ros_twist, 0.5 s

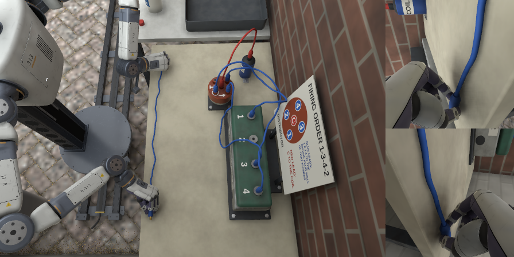R 475 -473 14, 4 -77 -64, 100 4 1, 2, tips 14 35 124, 17 60 126, 6 43 72, -10 40 63, -21 39 57. L 494 184 14, 6 76 -64, -100 8 0, 3, tips 15 -33 124, 16 -59 125, 6 -43 72, -10 -40 64, -21 -39 57. Base. Camera 666 -543 1031, -3 36 -93, 100 0 -3

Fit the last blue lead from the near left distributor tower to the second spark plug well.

right_twist: {linear: {x: 0.008, y: 0.031, z: 0.098}, angular: {x: 0.11, y: -0.08, z: -0.09}}
right_gripper: {position: 0.000}
right_thumb: {thumb_x: 0.002, thumb_y: 0.000, thumb_z: 0.002}
right_index: {index_x: 0.000, index_y: -0.002, index_z: 0.000}
right_middle: {middle_x: 0.000, middle_y: 0.000, middle_z: -0.008}
right_ring: {ring_x: 0.000, ring_y: 0.001, ring_z: -0.009}
right_little: {little_x: 0.000, little_y: 0.002, little_z: -0.007}
left_twist: {linear: {x: 0.003, y: -0.024, z: 0.085}, angular: {x: -0.14, y: -0.07, z: 0.08}}
left_gripper: {position: 0.000}
left_thumb: {thumb_x: 0.000, thumb_y: -0.004, thumb_z: -0.003}
left_index: {index_x: 0.000, index_y: 0.005, index_z: -0.002}
left_middle: {middle_x: 0.000, middle_y: -0.001, middle_z: -0.008}
left_ring: {ring_x: 0.000, ring_y: 0.001, ring_z: -0.008}
left_little: {little_x: 0.001, little_y: -0.001, little_z: -0.007}
cmd_vel: {linear: {x: 0.000, y: 0.000}, angular: {z: 0.000}}
